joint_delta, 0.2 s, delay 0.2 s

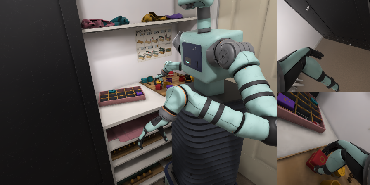R joints -49 9 36 132 45 -65 38, 105 -506 48, -1 -1 -100, 68 -73 0, 41, tips 13 14 104, 18 67 105, 4 68 105. L joints 10 55 -7 130 67 -98 68, 416 310 163, 0 0 -100, -100 0 0, 81, tips 13 10 103, 18 -89 104, 3 -90 105. Torso joints 270. Base. Camera 554 799 590, -18 -90 -40, -97 24 -9

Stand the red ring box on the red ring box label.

R470552546571585422568485t502519496i500486498m500492499 B500500500
